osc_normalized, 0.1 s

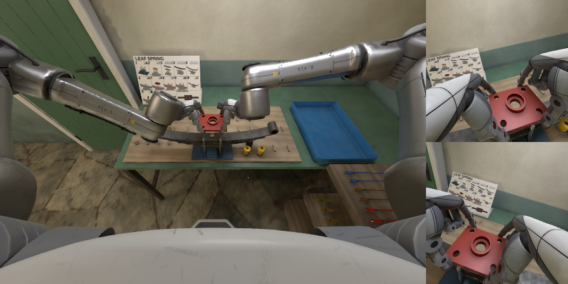R 551 -37 239, 2 35 -94, 100 -7 0, 59, tips 10 0 134, 16 101 135, 7 49 68, -11 47 60. L 549 45 239, 2 -42 -91, -100 -6 0, 57, tips 11 -2 134, 17 -102 136, 7 -48 68, -11 -47 60. Base. Head 0 55. Camera 129 0 690, 57 0 -82, 0 -100 0

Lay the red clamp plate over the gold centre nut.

[0.004, 0.007, -0.076, 0.000, 0.000, 0.000, 0.16, 0.000, 0.000, 0.000, 0.000, 0.000, 0.000, 0.000, 0.000, 0.000, 0.000, 0.000, 0.000, 0.005, 0.002, -0.075, 0.000, 0.000, 0.000, 0.19, 0.000, 0.000, 0.000, 0.000, 0.000, 0.000, 0.000, 0.000, 0.000, 0.000, 0.000, 0.000, 0.000, 0.000, 0.000, 0.000, 0.000]
